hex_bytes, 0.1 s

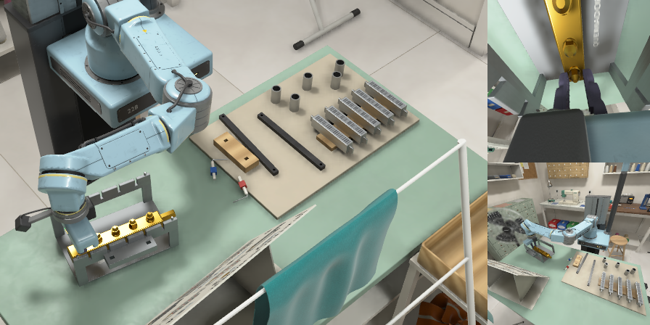R -291 1319 943, 0 100 0, 51 0 -86, 20. Camera 1369, 2 75 66, 100 -3 0

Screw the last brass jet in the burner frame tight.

7ED7FF7FC801802592B8D
